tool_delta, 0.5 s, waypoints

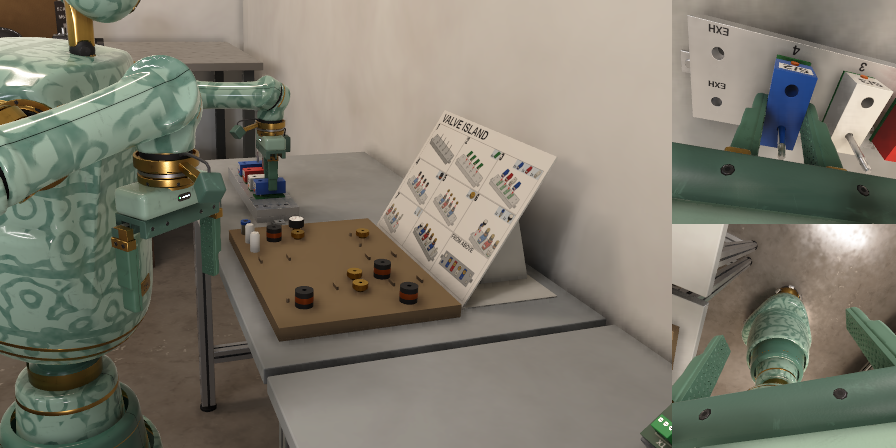R -177 338 728, 0 100 0, -55 0 -83, 110. L -143 478 1600, 0 100 1, -31 -1 95, 31. Base. Camera 520, 1 34 94, 100 -3 0

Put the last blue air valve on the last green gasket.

R500500500 L501500508500500500512 B500500500
